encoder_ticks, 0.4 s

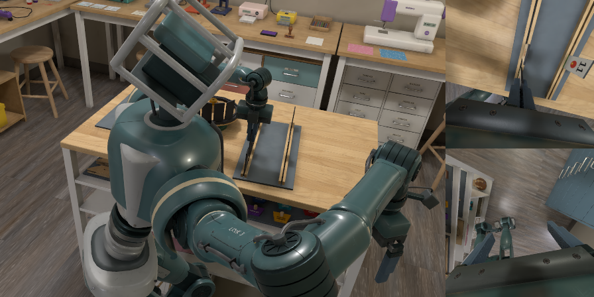R joints -7 120 25 116 -56 91 -145, 343 -337 254, 0 0 -100, 0 -100 0, 110. L joints 86 72 -79 124 -87 97 112, 364 299 114, 0 1 -100, 87 -49 -1, 3. Torso joints 314. Base. Camera -115 -772 835, 28 78 -55, 95 -29 7
1973,3410,2329,3370,1408,3080,395,110,3025,2869,1154,3454,1057,3155,3321,3,314,0,0,2048

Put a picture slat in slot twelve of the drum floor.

1972,3411,2330,3370,1408,3080,395,110,3099,2883,1224,3361,1128,3275,3198,0,314,0,0,2048
